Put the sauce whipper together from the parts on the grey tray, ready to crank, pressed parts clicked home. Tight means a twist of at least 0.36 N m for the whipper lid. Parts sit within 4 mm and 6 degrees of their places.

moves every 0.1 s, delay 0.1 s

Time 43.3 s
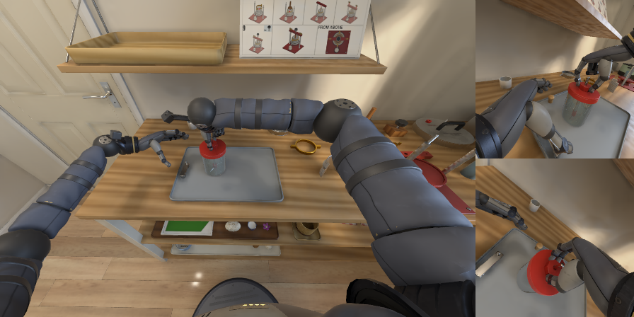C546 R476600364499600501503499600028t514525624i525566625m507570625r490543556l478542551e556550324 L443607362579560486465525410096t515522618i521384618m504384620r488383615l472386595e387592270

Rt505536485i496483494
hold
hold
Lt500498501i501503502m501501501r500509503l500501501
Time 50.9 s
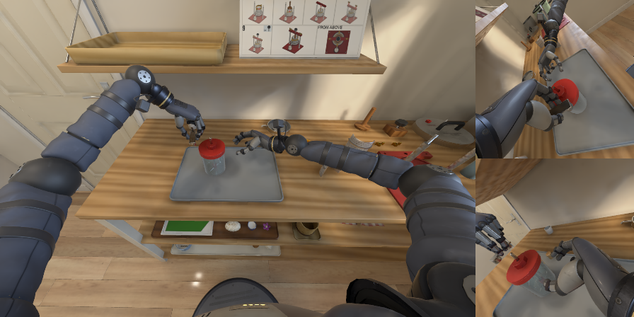C546 R502607368412545487486500599050t515514624i524580625m506579625r490540566l479539560e610576300 L462590365499600500401499483017t515471625i524439626m506439625r490458556l478458551e405567297

L527490510500493499500e517494509
L521495508501496500500e514495507
L514499505501498500500e509498504
L506499502
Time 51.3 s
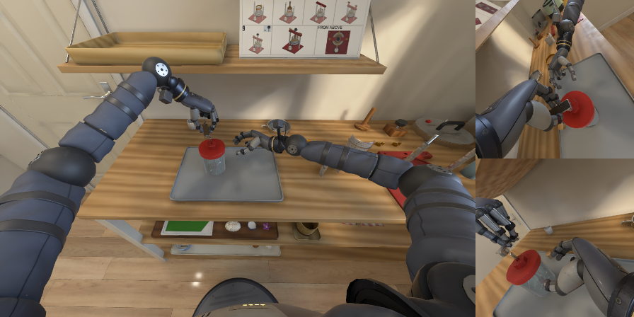C546 R502607368412546487486500599050t515514624i524580625m506579625r490540566l479539560e610576300 L473587369499600500403499474017t514471625i524439626m506439625r490457556l478458551e412563301

L501500500
hold
R500499500
hold
L501500500
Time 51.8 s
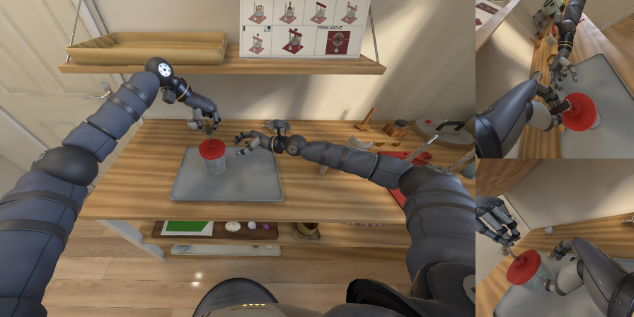C546 R502607368412546487486500599050t515514624i524580625m506579625r490540566l479539560e610576300 L474587369500600500403500474017t514471625i524439626m506439625r489457556l478458551e414563301

L502500500
L503500501
L503501501
L501503500
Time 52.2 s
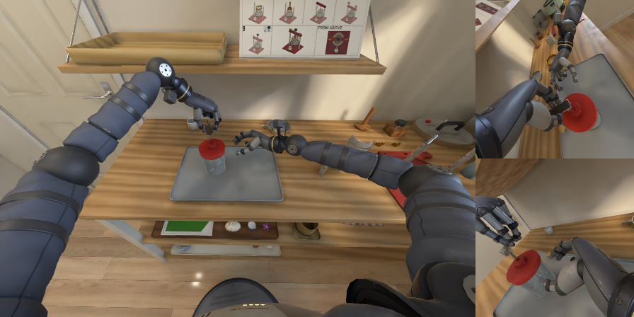C546 R502607368412546487486500599050t515514624i524580625m506579625r490540566l479539560e610576300 L475587370500600500403500474017t514471625i524439626m506439625r489457556l478458551e414563302

L500505499
L500505500
L500504500
hold
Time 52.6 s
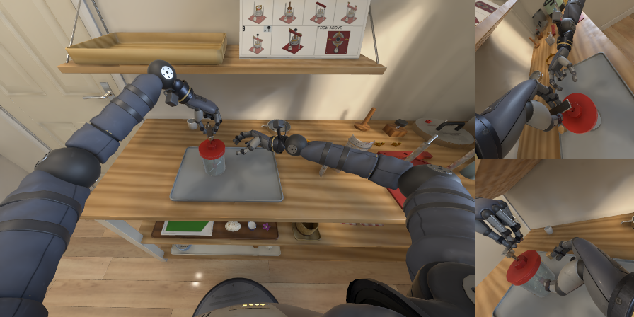C546 R502607368412546487486500599050t515514624i524580625m506579625r490540566l479539560e610576300 L475589370500600500403500474017t514471625i524439626m506439625r489457556l478458551e414564302

hold
hold
L500501499t504472490i497515495m500512495r500500501
L500502500t503475491i498513495m500511495
L500503500t501491498i500504499m500504499r500500499
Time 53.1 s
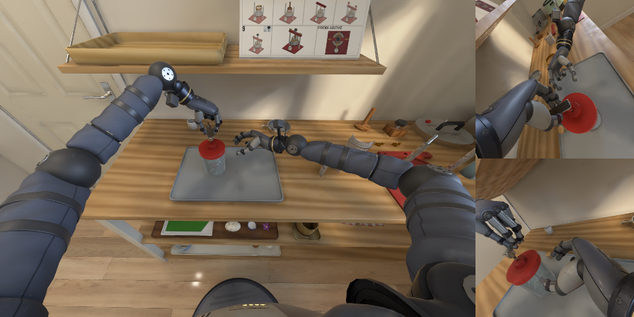C546 R502607368412546487486500599050t515514624i524580625m506579625r490540566l479539560e610576300 L475589370500600500403500474017t514471625i524440626m506439625r490457556l478458551e414565301

Lt500501500i500499500m499499500r500500499
L500500498t500502500i500497500m499498500
L500497496t500503500i500496500m500497500
L500494494500501500500t500504500i500496500m500496500
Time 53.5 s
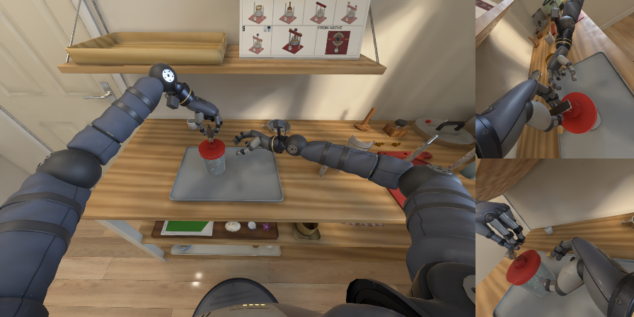C546 R502607368412546487486500599050t515514624i524580625m506579625r490540566l479539560e610576300 L476590369500600500403500474022t514473625i524437626m506437625r490457556l478458551e414565301

L500493492t501493500i500506500m501505500r500503510l501503509
L501495492500501500500i500507500m500505500
L501497493i500508499m500506499
L501498494t500493499i499507499m500506499
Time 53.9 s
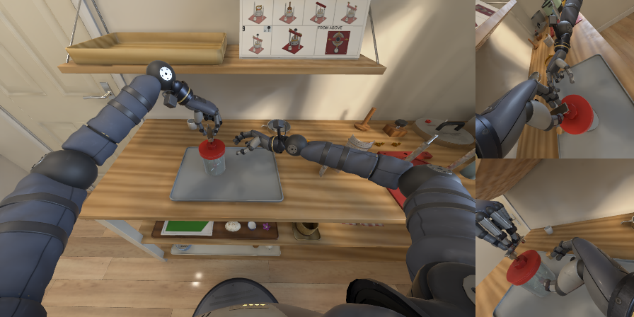C546 R502607368412546487486500599050t515514624i524580625m506579625r490540566l479539560e610576300 L476588367500600500403500475015t515469625i524440626m506439626r490460564l479461558e412565301

L500499495t500494500i500506500m500505500r500500501
L500500497t500495500i500505500m500504500
L500501499t500495500m500505500
L500502500t500495500
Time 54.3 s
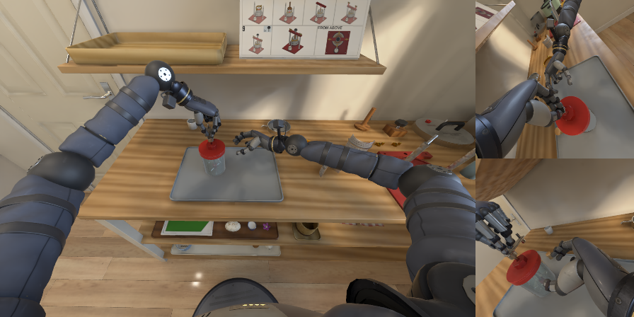C546 R502607368412546487486500599050t515514624i524580625m506579625r490540566l479539560e610576300 L476588364500600500403500476001t515462625i524448626m506445625r490460566l479461560e411565300

L500502500t501487496i498507498m500505498r500500499l500500499
L500504500t503476489i496512495m499510494r500500497l501500497
L500507500t504468482i495516492m498515491
L499510500i496516492r500500497l501499497
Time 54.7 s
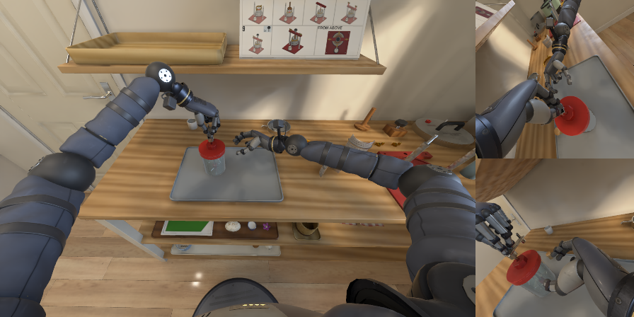C546 R502607368412546487486500599050t515514624i524580625m506579625r490540566l479539560e610576300 L476588365500600500403500476000t515455623i523451625m506450624r490460564l479461558e411566300

L498513501t505471484m498513492r500500497l501499497
L498515501t504472485r500500497
L498518501r500500497l500500498
L498519502r500499497l500500498
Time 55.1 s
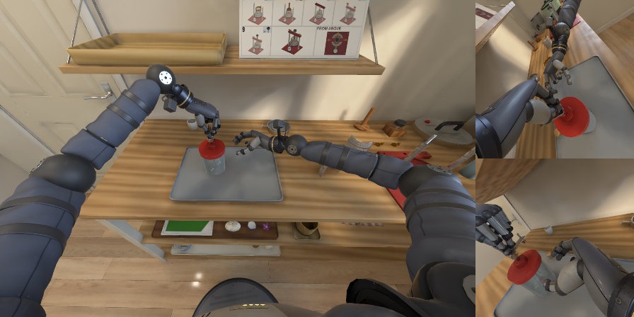C546 R502607368412545487486500599050t515514624i524580625m506579625r490540566l479539560e610576301 L476589365501600501403501476000t514455623i522451625m507450624r490460561l479460555e411567301

Ll500500498
Lr500499498l500499498
Lr500499498
L497518502l500499499
L497514502r500499499l500499499
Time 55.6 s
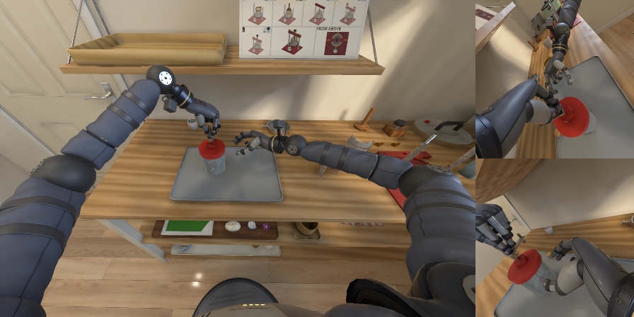C546 R502607368412545487486500599050t515514624i524580625m506579625r490540566l479539560e610576301 L476589365501600501403501476000t514455623i522451625m507450624r490459557l478459551e411567301

L498509502r500498499
L498504502
L497498502t505472485
L493488502500499501500t503483491i499506496m499505496r500501502l500501501
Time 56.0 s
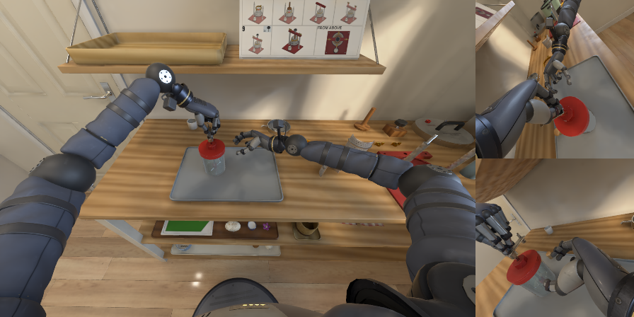C546 R502607368412545487486500599050t515514624i524580625m506579625r490540566l479539560e610576300 L476588364500600500403500476000t514455623i522450625m507450624r490457556l478459551e411567300

L487479503500498500500t501507499i502487501m500489500r500501504l501502505
L473479505500496500500t500524501i502476501m501478501r500503507l501503506e488486496
L461486508500494500500t500526502i502479500m501479502r500502507l501501506e482488492
L455492511500492500500i500488500m499487502l500500504
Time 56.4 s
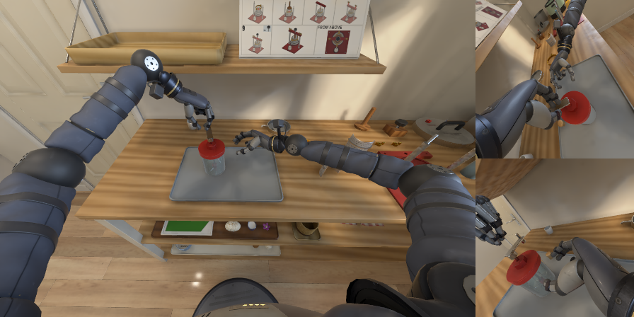C546 R502607368412545487486500599050t515514624i524580625m506579625r490540566l479539560e610576300 L465580367500600500405500470029t515473624i524429626m508431625r490460563l479461557e406561298

L457498514500491500500
L472512519500491500500i499499500m499498500r500500502
L490526523500490501500l500500501
L507535523500491501500
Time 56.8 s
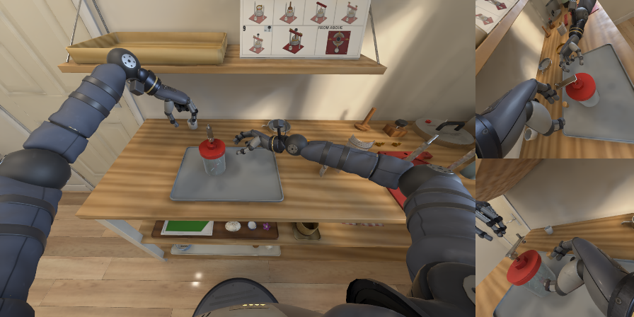C546 R502607368412546487486500599050t515514624i524580625m506579625r490540566l479539560e610576300 L452585375500600500410500456040t515481624i523426626m507426625r490460566l479461559e405561297

L518539521500492500500
L522539519500493500500
L521538518501493500500
L520535517501493500500
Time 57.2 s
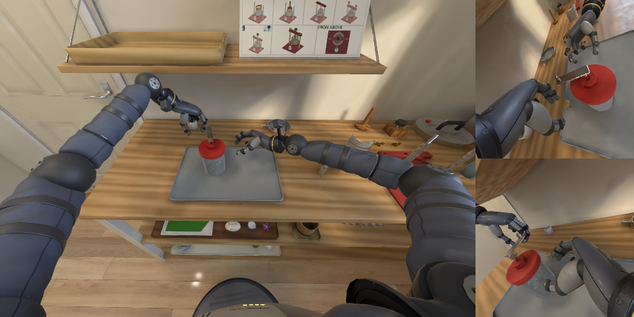C546 R502607368412546487486500599050t515514624i524580625m506579625r490540566l479539560e610576300 L460602384500600499416500446040t515481624i523426626m507425625r490460566l479461560e414568300

L518533515501494500500
L516529513501495500500
L513526510500495500500
L509521507
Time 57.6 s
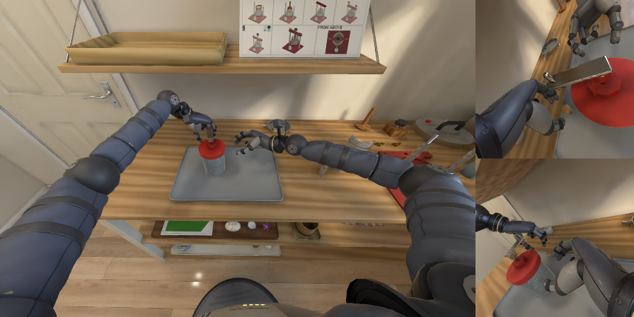C546 R502607368412546487486500599050t515514624i524580625m506579625r490540566l479539560e610576300 L467614389500600499420500440040t515481624i523426626m507425625r490460566l479461560e421572302

L505518505501499501500
L502511502
hold
hold
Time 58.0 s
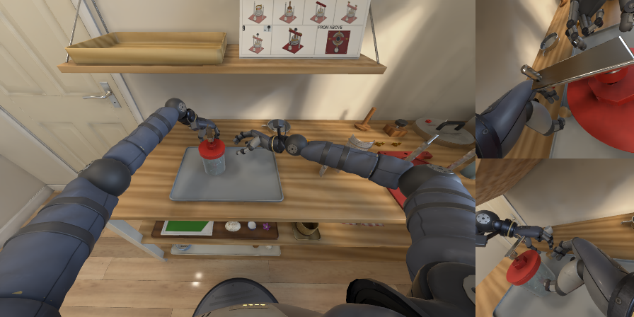C546 R502607368412546487486500599050t515514624i524580625m506579625r490540566l479539560e610576300 L469621391499600500421499439040t515481624i523426626m507425625r490460566l479461560e426574303

hold
L500506500
L500513501
L500516500
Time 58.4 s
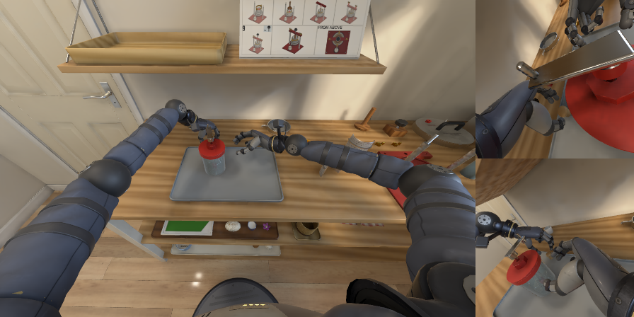C546 R502607368412546487486500599050t515514624i524580625m506579625r490540566l479539560e610576300 L469622391499600500421499439040t515481624i523426626m507425625r490460566l479461560e426574303

L500514500
L500512500e501501499
L501508500
L500504500
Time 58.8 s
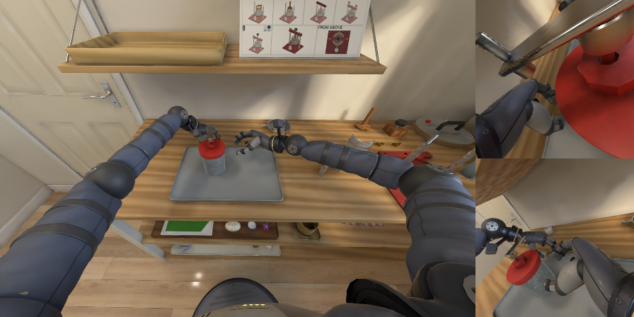C546 R502607368412546487486500599050t515514624i524580625m506579625r490540566l479539560e610576300 L469628391499600500421499439040t515481624i523426626m507425625r490460566l479461560e427576303

hold
hold
Lt500497501i500505500m500504500
Lt500496501i500506500m500505500
Lt500496500i500506500m500505500
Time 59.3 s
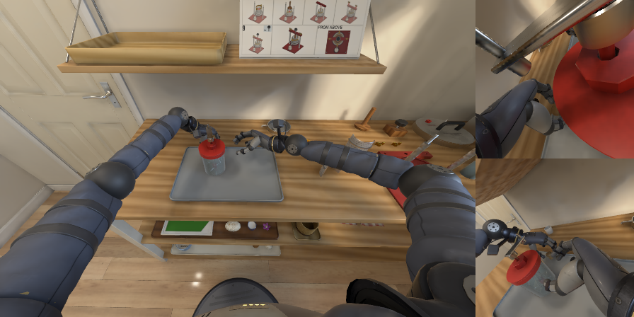C546 R502607368412546487486500599050t515514624i524580625m506579625r490540566l479539560e610576300 L469629391499600500421499439037t515479624i523428626m507427625r490460566l479461560e428576303

Lt500495500i500506500m500505500
Lt500495500i500506500m500505500
Lt500495500i500506500m500505500
Lt500495500i500506500m500505500
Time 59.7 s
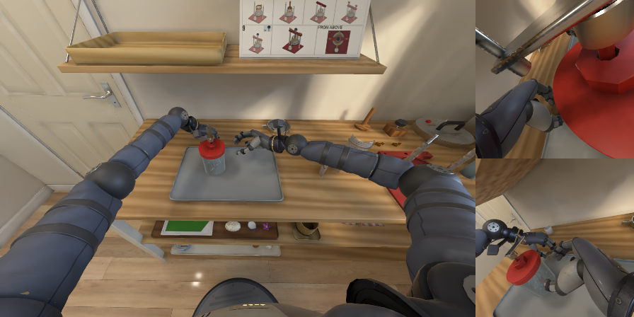C546 R502607368412546487486500599050t515514624i524580625m506579625r490540566l479539560e610576300 L469629391499600500421499439024t515474625i523436626m506434625r490460566l479461560e427576303

Lt500499500i500501500m500503500
Lt500494499i500503499m500502499r500500499l500500499
Lt501489497i499504498m500503498r500500497l500500498
L500499499t501486496i499506498m500505498l501500497
L499489499r500500497l501499497
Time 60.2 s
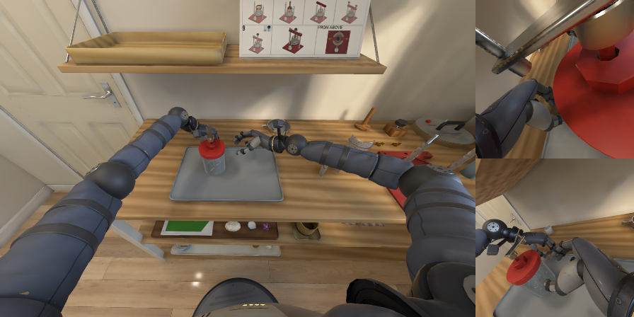C546 R502607368412546487486500599050t515514624i524580625m506579625r490540566l479539560e610576300 L469629391499600500421499439021t515472625i524438626m507436625r491460564l478461558e427576303

L498477498500499500500i499508498m499507498r500500497
L494465494r500500497l501500498
L490458490r500500497l500500498
L487453488500499499500
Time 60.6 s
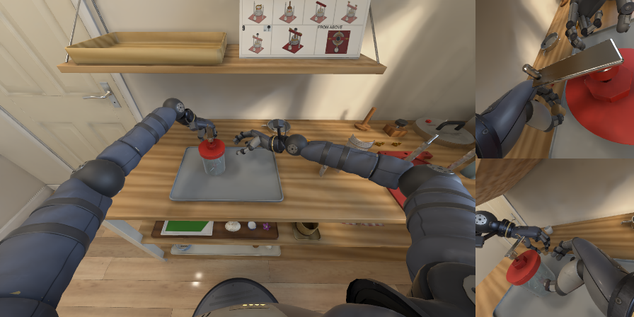C546 R502607368412545487486500599050t515514624i524580625m506579625r490540566l479539560e610576300 L467617389499600500422499438020t515472624i524439626m506436626r491460561l479460555e422574302

L487453487i499506498r499500497l500500498
L488452487499499500500
L492452487t501487497r500499498l500499498e484477496
L500455488500499500500
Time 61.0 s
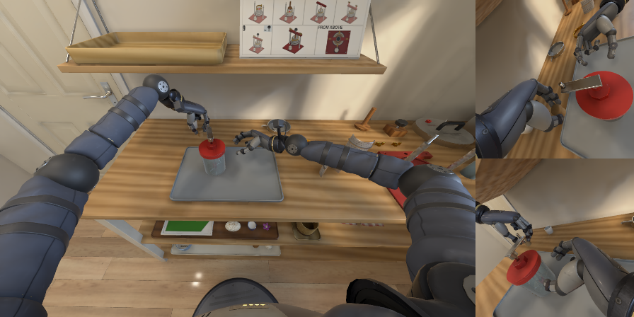C546 R502607368412545487486500599050t515514624i524580625m506579625r490540566l479539560e610576300 L462596384500600500423500437020t515472624i524439626m506436626r490460558l479460553e412567300

L508460488500499500500
L517469490499499500500r499499499l500499499
L522478493
L522488495
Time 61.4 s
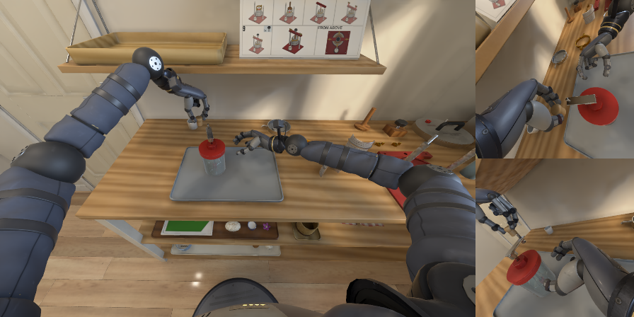C546 R502607368412546487486500599050t515514624i524580625m506579625r490540566l479539560e610576300 L467580379500600500424500435020t515472625i524439626m506436626r490459557l478459551e410559300

L517494496500499500500r500498499
L509498497
hold
hold
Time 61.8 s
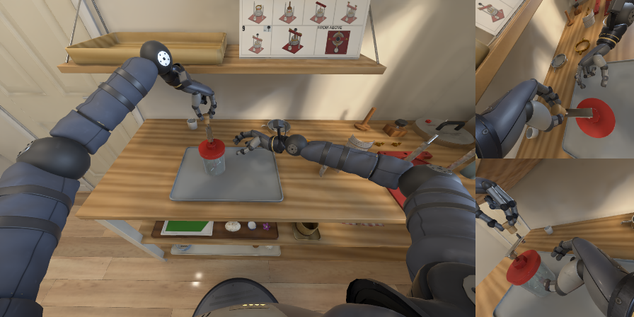C546 R502607368412546487486500599050t515514624i524580625m506579625r490540566l479539560e610576300 L473578378499600500424500435020t515472625i524439626m506436626r490457556l478458551e413557302

hold
L501500500
L502500500
L502502500
L501504500
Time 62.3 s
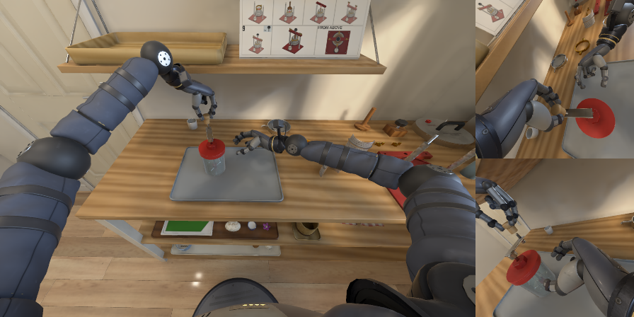C546 R502607368412546487486500599050t515514624i524580625m506579625r490540566l479539560e610576300 L473578378500600500424500435020t515472625i524439626m506436626r490457556l478458551e413557302

L500505500
L499505500
L499504499
L500504499
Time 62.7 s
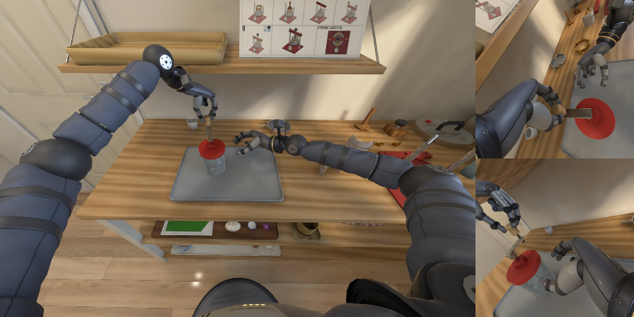C546 R502607368412546487486500599050t515514624i524580625m506579625r490540566l479539560e610576300 L473580378500600500424499435020t515472625i524439626m506436626r490457556l478458551e413558302

hold
hold
hold
L500503500t502477493i498511496m500511495r500500501l501500501
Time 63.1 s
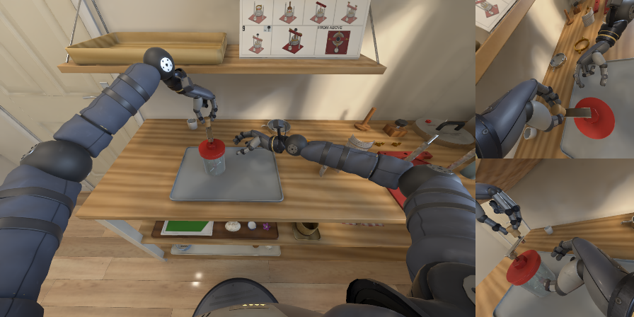C546 R502607368412546487486500599050t515514624i524580625m506579625r490540566l479539560e610576300 L473581377500600500424500435020t515472625i524439626m506436626r490457556l478458551e413559301

L500506500t504465485i497518493m500517491
L500508500t505459480i496521491m499520489
L500508500i496521491m499521490
L500507500r500500499l500500499
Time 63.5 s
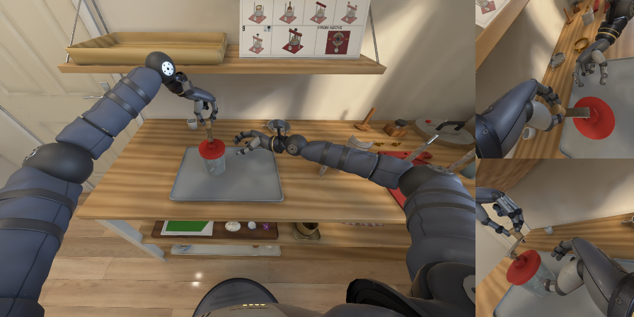C546 R502607368412546487486500599050t515514624i524580625m506579625r490540566l479539560e610576300 L473583378500600500424500435017t515470624i523439625m505437625r490457557l479458552e413560301

L500509500i497522491
L500512500t505459480
L500514500
L500515499i493517492m495520490
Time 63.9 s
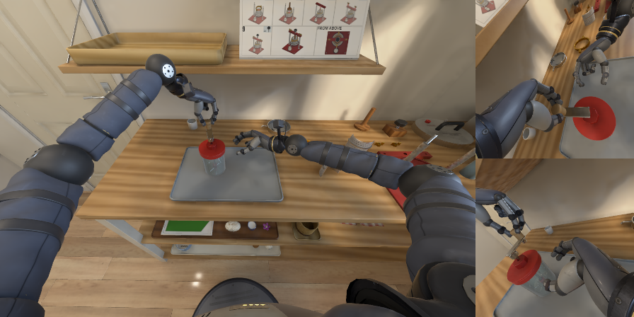C546 R502607368412546487486500599050t515514624i524580625m506579625r490540566l479539560e610576301 L473584378500600501425501434016t515471624i528443625m510436625r490457556l478458551e412562302

hold
L500514500
hold
L499513501t505468487i495513495m497516494
L499507501t502489497i498505498m499506498
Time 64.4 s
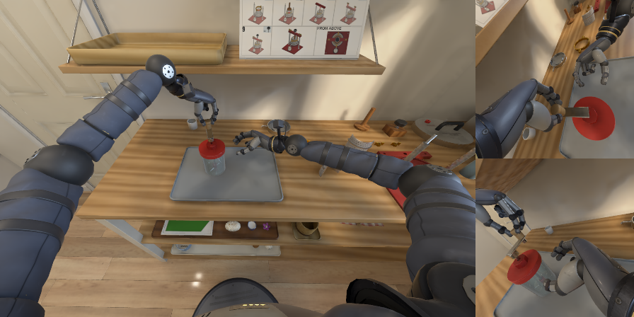C546 R502607368412546487486500599050t515514624i524580625m506579625r490540566l479539560e610576301 L473584378500600501424501435017t513470624i526442625m509436625r490457556l478458551e412562302

L499501501t501501500i501499500m501500500
L500499501t501502500i501498500m501498500
L500499500t500503500i500497500m501497500
L500498499t500503500i500496500m501496500
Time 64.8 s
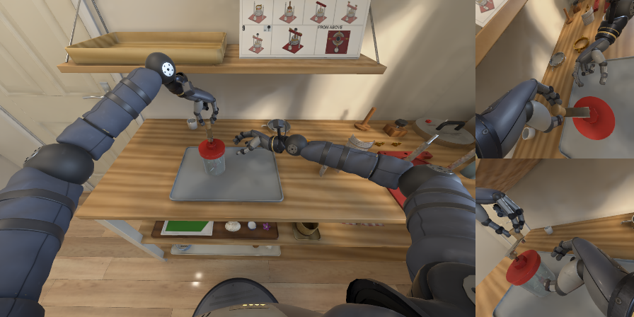C546 R502607368412545487486500599050t515514624i524580625m506579625r490540566l479539560e610576300 L473584377500600500424499435023t513474624i526439625m509433625r490457556l478458551e413561301

R501499499 L500496499t501510500i500485500m500489500r500500503l500502504
R508494501 L500489500t502510500i499485500m498489500r500501504l500501503e500491501
R515489502 L500481499i498489500m498494500r500502507l501502506e500486501
R518486502 L498476491t501502500m498499500r500501504
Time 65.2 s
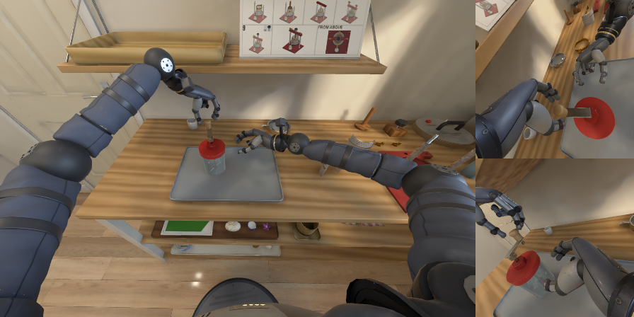C546 R504605368412546487486500599050t515514624i524580625m506579625r490540566l479539560e611575299 L473580377499600500424499435044t514483624i526425625m508423625r490458559l478460554e413559301

R518485502 L497475483i499499500r500499503l500500503
R515487501 L495481478r500500502l500500502
R513489502 L495487478i499500500
R507494501 L497494486r500501502
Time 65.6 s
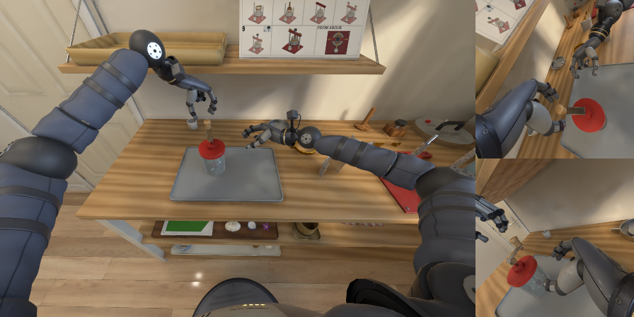C546 R512600369412546487486500599050t515514624i524580625m506579625r490540566l479539560e615573296 L472571370499600500424500435046t515484624i524423625m507423625r490459564l478461558e408555300

Ll500500501
hold
hold
R500500500
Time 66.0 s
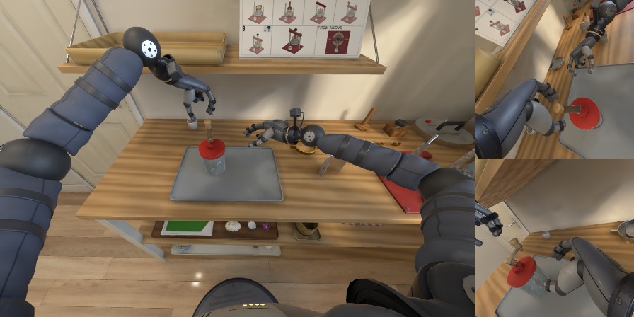C546 R513598369412546487486500599050t515514624i524580625m506579625r490540566l479539560e616573295 L471570368500600500424500435046t515484624i524423625m507423625r490459565l478461560e406555298

hold
hold
hold
hold
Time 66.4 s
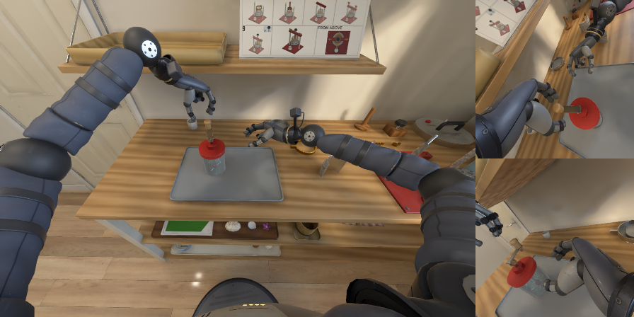C546 R513598369412546487486500599050t515514624i524580625m506579625r490540566l479539560e616573295 L471570368500600500424500435046t515484624i524423625m507423625r490459566l478461560e406555299

hold
hold
hold
hold
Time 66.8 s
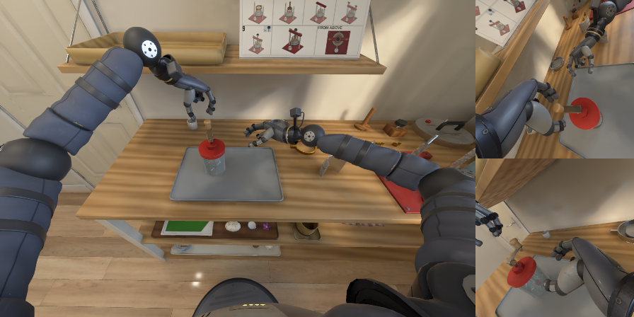C546 R513598369412546487486500599050t515514624i524580625m506579625r490540566l479539560e616573295 L471570368500600500424500435046t515484624i524423625m507423625r490459566l478461560e406555299

done
